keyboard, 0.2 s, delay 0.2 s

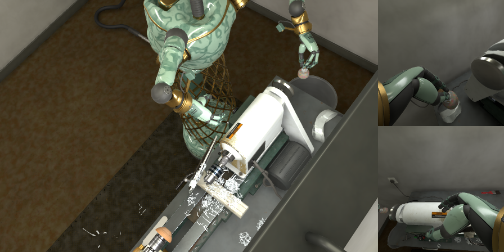R -57 967 495, 43 70 57, 50 34 -79, 53, tips 13 7 105, 18 73 106, 3 72 105. L 263 1139 727, -19 87 -45, -69 22 69, 0, tips 13 -31 104, 18 -40 104, 4 -47 105. Camera 2282, -13 90 41, 99 14 0

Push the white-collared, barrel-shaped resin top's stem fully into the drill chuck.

R> d7 f7 w3 i7 e3 l3 L> a6 r33 s4 e2 l2 x1
